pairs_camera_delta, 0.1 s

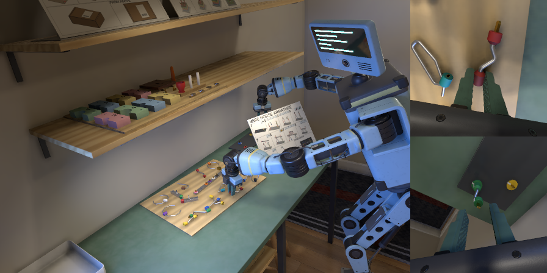R 387 -118 2127, 9 83 55, -99 15 -6, 32. L 132 276 1565, 2 83 55, 52 46 -72, 15. Base. Camera 916, -12 -91 -40

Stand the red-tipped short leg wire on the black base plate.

R: position x=-4 y=+0 z=-5 rotation rx=-0.7 ry=+0.1 rz=+0.7 | L: position x=-1 y=-5 z=-2 rotation rx=+0.0 ry=+0.0 rz=+0.0 grip=-15 | base forward=+0 left=+0 turn_left=+0.0
